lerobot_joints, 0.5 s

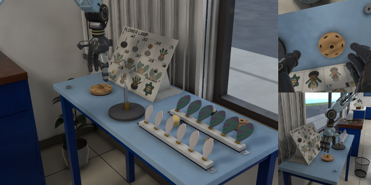R joints 1 39 32 104 -27 46 -46, 667 250 113, -1 0 -100, 0 100 0, 127, tips 0 -76 176, 30 75 178, 0 74 178, -30 75 178. Torso joints 503. Base. Camera 286 -1178 640, 34 85 -40, 92 -38 -3
{"j1.pos": 1.2, "j2.pos": 39.1, "j3.pos": 31.6, "j4.pos": 103.5, "j5.pos": -27.1, "j6.pos": 45.7, "j7.pos": -45.8, "grip.pos": 83, "thumb_x.pos": 0.0, "thumb_y.pos": -76.1, "thumb_z.pos": 175.7, "index_x.pos": 30.3, "index_y.pos": 74.6, "index_z.pos": 177.9, "middle_x.pos": 0.0, "middle_y.pos": 74.1, "middle_z.pos": 178.0, "ring_x.pos": -30.3, "ring_y.pos": 74.6, "ring_z.pos": 177.9, "t1.pos": 503.3, "forward.pos": 0.0, "left.pos": 0.0, "turn_left.pos": 0.0}

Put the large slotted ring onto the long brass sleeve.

{"j1.pos": -2.9, "j2.pos": 43.1, "j3.pos": 29.3, "j4.pos": 102.3, "j5.pos": -29.2, "j6.pos": 42.9, "j7.pos": -42.6, "grip.pos": 86, "thumb_x.pos": 0.0, "thumb_y.pos": -78.6, "thumb_z.pos": 175.2, "index_x.pos": 30.3, "index_y.pos": 76.0, "index_z.pos": 177.7, "middle_x.pos": 0.0, "middle_y.pos": 75.5, "middle_z.pos": 177.8, "ring_x.pos": -30.3, "ring_y.pos": 76.0, "ring_z.pos": 177.7, "t1.pos": 503.4, "forward.pos": 0.0, "left.pos": 0.0, "turn_left.pos": 0.0}
